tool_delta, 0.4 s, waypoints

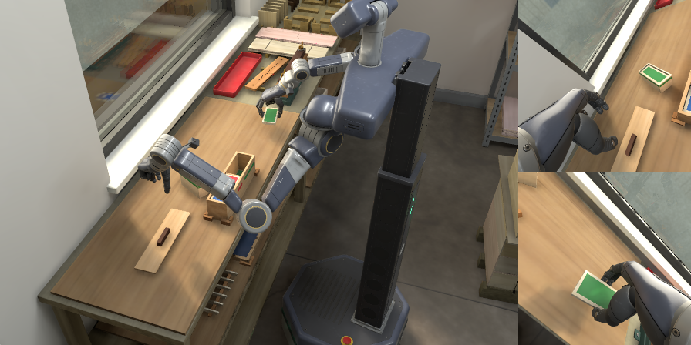R 29 1233 1838, 0 100 1, -99 0 17, 51, tips 15 14 124, 23 80 125, 6 80 125, -10 42 57, -22 42 51. L -319 1086 1243, 0 100 0, 59 0 -81, 53, tips 15 -12 124, 24 -81 125, 7 -80 125, -10 -40 66, -22 -39 59. Base. Camera 2117, -1 64 77, 100 2 0

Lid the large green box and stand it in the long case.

R572538453502501484486t501522496i499488498m500489497r499501499l500500500 L500500501500500500501t500501500i500500500m500500500r500500500l500500500 B500500500
